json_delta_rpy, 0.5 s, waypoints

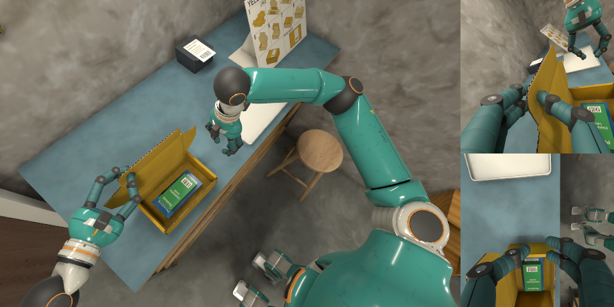R 537 -166 1003, 0 2 -100, -100 3 0, 21, tips 0 -18 144, 12 20 145, -12 20 145. L 621 73 1082, 42 -88 -21, -82 -26 -51, 0, tips 0 7 144, 12 -10 147, -12 -6 146. Base. Camera 385 80 1552, 19 -39 -90, -78 -62 11

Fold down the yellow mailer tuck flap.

{"right": {"position": {"x": 30.2, "y": -11.6, "z": 19.0}, "rotation": {"roll": 18.2, "pitch": -1.2, "yaw": -3.8}, "grip": 0.23, "thumb": {"thumb_x": 0.0, "thumb_y": -4.5, "thumb_z": 1.3}, "index": {"index_x": 0.0, "index_y": 3.1, "index_z": 1.0}, "middle": {"middle_x": 0.0, "middle_y": 2.9, "middle_z": 0.8}}, "left": {"position": {"x": -9.7, "y": 0.5, "z": -6.2}, "rotation": {"roll": 3.0, "pitch": -20.6, "yaw": -5.0}, "thumb": {"thumb_x": 0.0, "thumb_y": -20.8, "thumb_z": -12.4}, "index": {"index_x": 0.0, "index_y": 22.2, "index_z": -11.5}, "middle": {"middle_x": 0.0, "middle_y": 16.0, "middle_z": -8.3}}, "base": {"forward": -0.2, "left": 0.1, "turn_left": 0.0}}
